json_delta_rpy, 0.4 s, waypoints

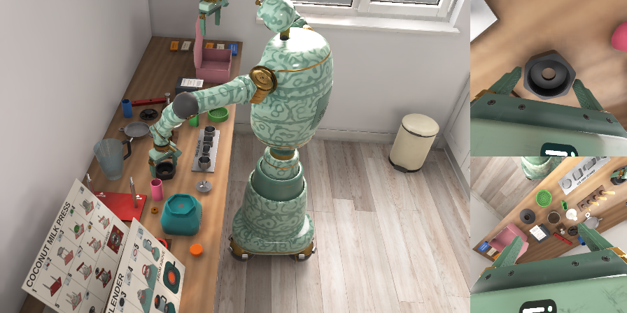R 411 1 491, 0 0 -100, 0 100 0, 110. L 368 464 29, 1 0 -100, 30 96 0, 103. Base. Camera -494 1497 1285, 34 -67 -66, -88 -48 4

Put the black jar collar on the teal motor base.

{"left": {"position": {"x": 0.0, "y": -0.1, "z": -0.2}, "rotation": {"roll": 0.0, "pitch": 0.0, "yaw": 0.5}, "grip": 0.68}}
